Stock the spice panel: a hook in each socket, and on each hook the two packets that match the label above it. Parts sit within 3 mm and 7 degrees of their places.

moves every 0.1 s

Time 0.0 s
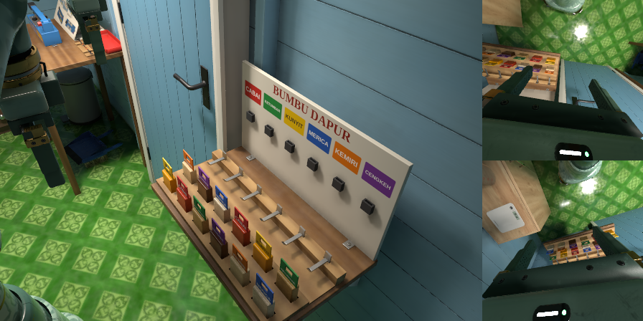C540 R427589354499600500450500587110e433564289 L419589448500600501451500587110e354548477

hold
B501500500
B503500501
R500500500 L500500500 B506500502
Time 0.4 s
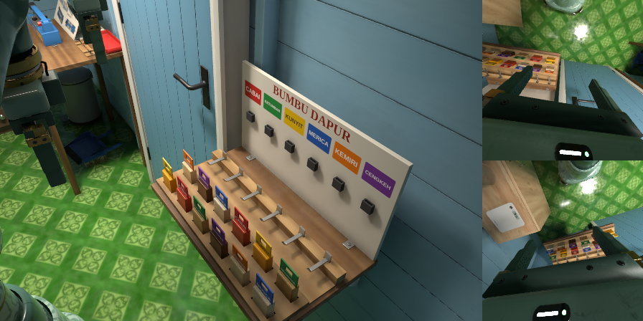C540 R428589355499600500450500587110e433564290 L419589448500600501451500587110e354548477

B510500503
B513500503
B516500504
B519500505
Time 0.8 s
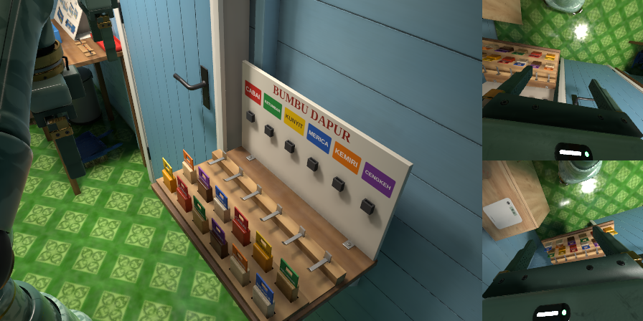C540 R434589359499600500449500586110e439564294 L424589452500600501449500586110e358548480

B521500505
B522500506
B524500506
B526501506
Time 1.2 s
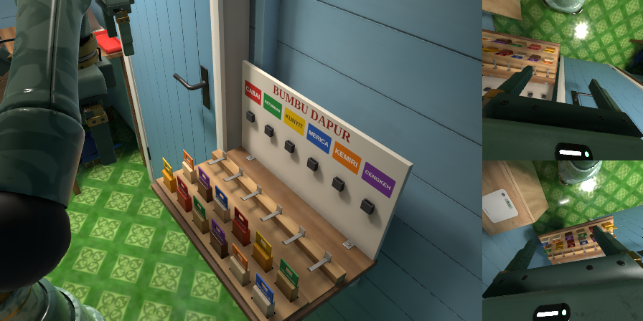C540 R443589366499600500447500585110e449564300 L431589459500600501448500585110e365548486

B526501507
B526500507
B527500507
B527500507
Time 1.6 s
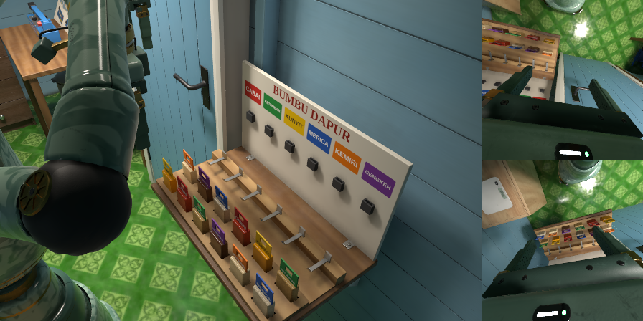C540 R453589375499600500445500584110e461564309 L440589468500600501446500584110e373548493

B525500506
B524500506
B523500506
B520500505
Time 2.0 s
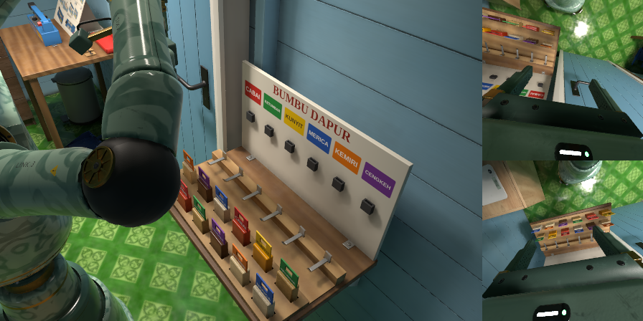C540 R461589382499600500444500583110e471564317 L446590474500600501445500583110e380548499

B518500505
B516500504
B512500503
B509500502
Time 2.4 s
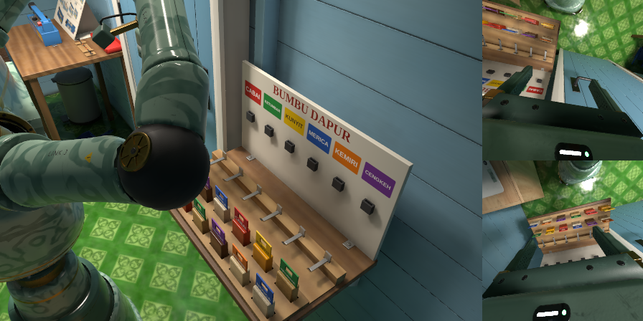C540 R468589387499600500443500582110e478564322 L452590480500600501444500583110e384548503

B507500502
hold
hold
hold
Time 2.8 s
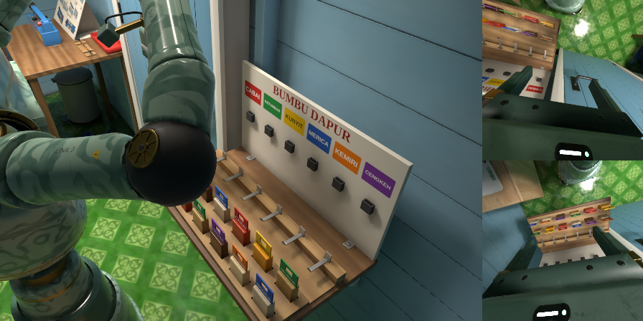C540 R469589388499600500443500582110e480564324 L452590481500600501443500582110e385548504

hold
hold
hold
hold
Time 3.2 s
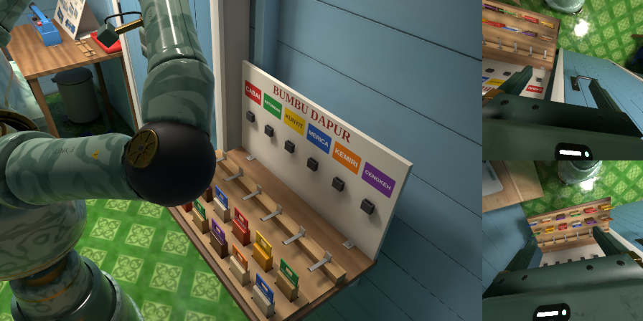C540 R469589388499600500443500582110e480564324 L452590481500600501443500582110e385548504

R498500501501500501500
R497502503502500502500
R497503505503500503500
R495504507504500505500
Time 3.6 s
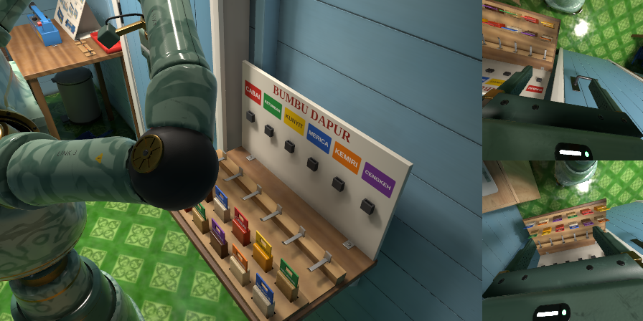C540 R468590390495600503443495582110e480566324 L452590480500600501443500582110e385548504

R492505509505501506500e502507498
R490505511507501508500
R488504512508502510500
R486503514509503512500
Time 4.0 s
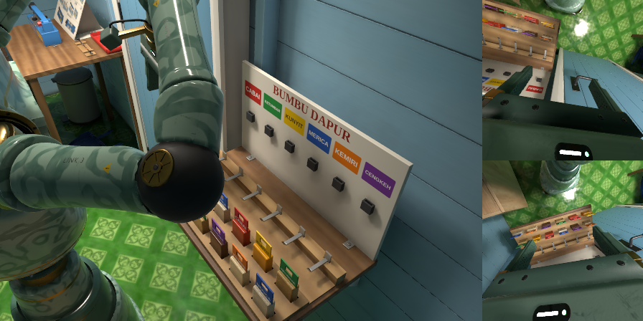C540 R463592395482597514447479582110e482571324 L452589480500600501443500582110e385548504

R483502517511504514500
R479499518511505517500e503518496
R477495518512507521500e501517495
R476490519512509525500
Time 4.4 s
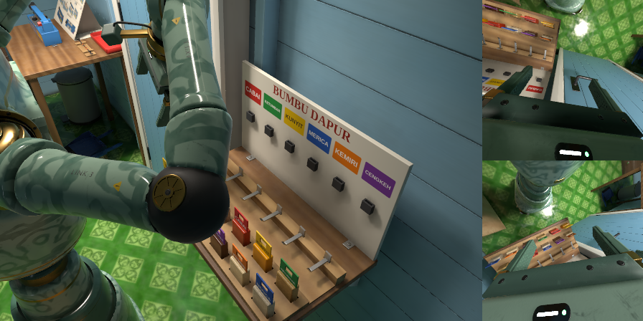C540 R455592402462588530461456581110e483578323 L452590481500600501443500582110e385548504

R476484519512511528500
R477477519511513531500
R480470518510514536500e498524492
R486463517508516540500e497526491
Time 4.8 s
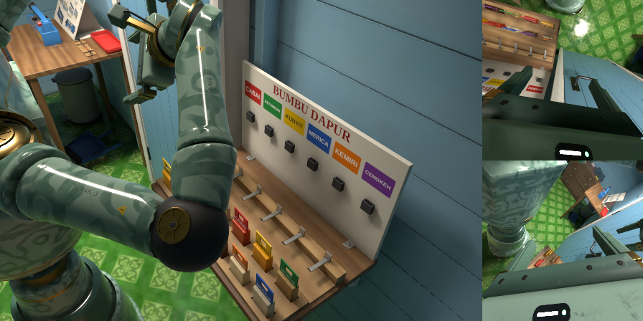C540 R445580412433551555511433574110e483587320 L452590480500600501443500582110e385548504

R495456514506517544500e495525490
R504452511504517547500e493522488
R516451509502517551500e491521485
R529451507500516554500e491520487
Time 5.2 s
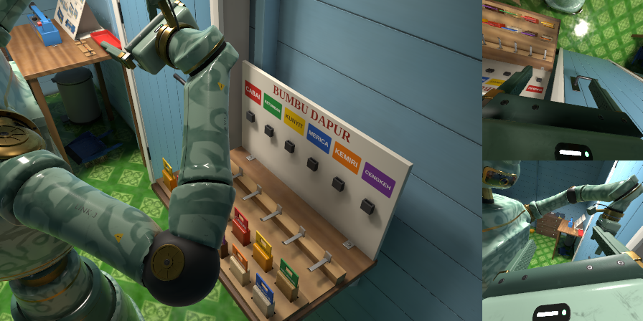C540 R447562416431504572564455563110e480597315 L452590480500600501443500582110e385548504

R543456504499515557500e489517485
R555465501498514559500e488516485
R564476497497513561500e487515485
R571489494496512563500e486513484
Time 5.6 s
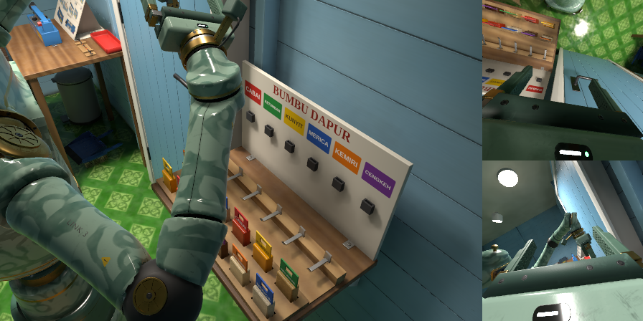C540 R474545416474456586581539544110e475604308 L452589480500600501443500582110e385548504

R575504492496512563500
R574520489497512563500
R570535486498512562500
R563549484497513561500
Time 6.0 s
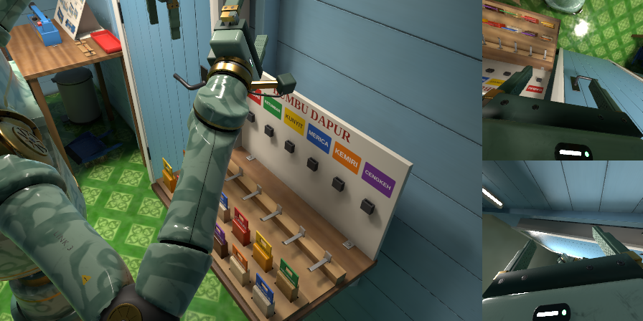C540 R506556411531464588518593532110e469606301 L452590480500600501443500582110e385548504

R553560481497514559500
R540568478497516557500e490500490
R527573475495517554500e491499491
R515574472494517551500e491495490
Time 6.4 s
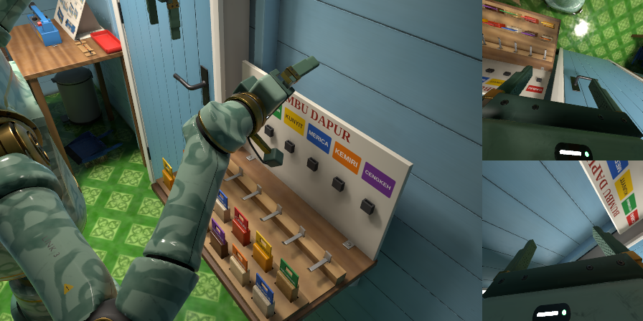C540 R521583403561505579454583530110e464606296 L452590480500600501443500582110e385548504

R503572469494518548500e492492491
R492567467493519544500e493490492
R485558467491519540500e495488492
R481548466491519536500e497486495
